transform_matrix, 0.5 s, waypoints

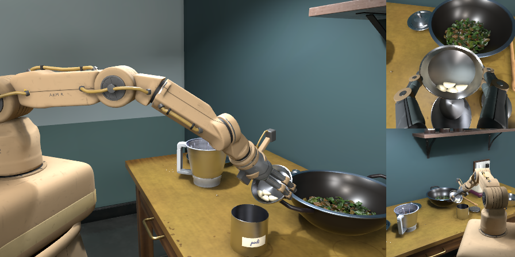R 338 -484 916, 64 -36 -68, -49 -87 0, 88, tips 0 -53 122, 10 50 123, -10 49 123. Camera -363 -572 1220, 90 37 -24, 38 -93 0
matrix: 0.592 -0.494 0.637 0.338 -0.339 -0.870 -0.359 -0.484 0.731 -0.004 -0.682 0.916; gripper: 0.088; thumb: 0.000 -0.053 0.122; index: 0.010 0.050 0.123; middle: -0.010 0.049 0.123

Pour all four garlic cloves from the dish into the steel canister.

matrix: 0.591 -0.494 0.637 0.340 -0.339 -0.869 -0.359 -0.484 0.732 -0.004 -0.682 0.916; gripper: 0.073; thumb: 0.000 -0.041 0.124; index: 0.010 0.042 0.124; middle: -0.010 0.041 0.124
